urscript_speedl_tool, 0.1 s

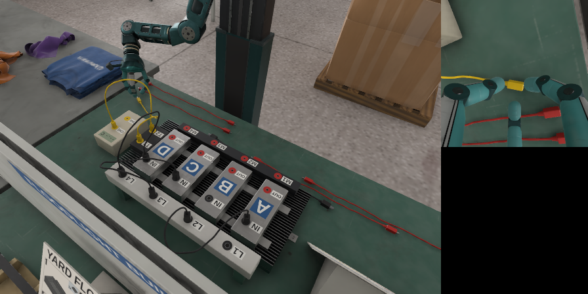R -342 719 964, -2 96 -27, -11 27 96, 32, tips 0 -24 152, 20 12 152, -22 13 153. Base. Camera 769, 2 74 67, 100 -3 0

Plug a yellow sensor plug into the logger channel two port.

speedl(in_tool([0.000, 0.000, -0.006, -0.05, 0.00, 0.00]), a=5)
rq_move(202)
set_thumb([0.000, 0.015, 0.000])
set_index([-0.009, -0.002, 0.003])
set_middle([0.013, -0.003, 0.000])
set_base([0.000, 0.000, 0.00])
